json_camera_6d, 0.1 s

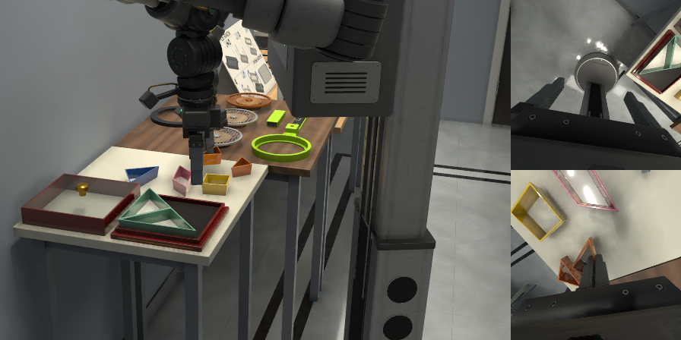R -128 -50 2060, 6 94 34, -86 -13 50, 2. L -110 -9 1389, -2 92 39, -10 -39 92, 110. Camera 821, 2 -92 -39
{"right": {"position": [-0.128, -0.050, 2.060], "rotation": [-0.514, 0.320, -0.796, -0.856, -0.128, 0.501], "gripper": 0.002}, "left": {"position": [-0.110, -0.009, 1.389], "rotation": [-0.994, 0.019, -0.105, -0.104, -0.390, 0.915], "gripper": 0.110}}

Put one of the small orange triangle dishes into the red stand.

{"right": {"position": [-0.147, -0.056, 2.002], "rotation": [-0.742, 0.242, -0.625, -0.669, -0.213, 0.712], "gripper": 0.000}, "left": {"position": [-0.110, -0.009, 1.388], "rotation": [-0.994, 0.019, -0.105, -0.104, -0.390, 0.915], "gripper": 0.110}}
